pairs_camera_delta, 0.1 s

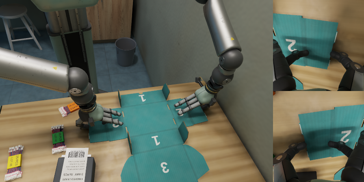R -170 146 767, 3 61 79, 97 -20 12, 53, tips 0 -39 132, 23 102 129, 0 31 130, -23 102 129. L 286 85 866, -19 63 75, 95 -6 30, 52, tips 0 39 132, 23 -102 130, 0 -31 131, -23 -103 129. Base. Camera 1515, 9 -63 -77

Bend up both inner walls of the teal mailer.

R: position x=+14 y=-12 z=-9 rotation rx=+0.1 ry=+0.5 rz=-0.4 grip=-13 thumb thumb_x=+0 thumb_y=+8 thumb_z=-2 index index_x=+0 index_y=+0 index_z=+0 middle middle_x=+0 middle_y=+0 middle_z=+0 ring ring_x=+0 ring_y=+0 ring_z=+0 | L: position x=-12 y=-8 z=-14 rotation rx=-0.2 ry=-0.3 rz=+0.4 grip=-12 thumb thumb_x=+0 thumb_y=-8 thumb_z=-3 index index_x=+0 index_y=-1 index_z=-1 middle middle_x=+0 middle_y=+0 middle_z=+0 ring ring_x=+0 ring_y=+0 ring_z=+0 | base forward=+0 left=+0 turn_left=+0.0
